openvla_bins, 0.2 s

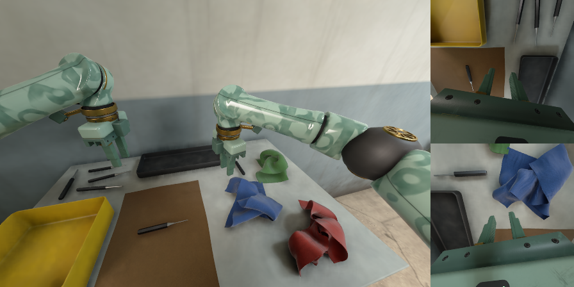R 38 79 466, 1 85 53, 45 47 -76, 29. L -271 41 411, -1 85 52, -2 -52 85, 33. Base. Head 0 32. Camera 1244, 0 -85 -52

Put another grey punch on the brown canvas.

133 125 135 131 105 115 68 112 131 133 128 126 126 76 128 128 128 128 128
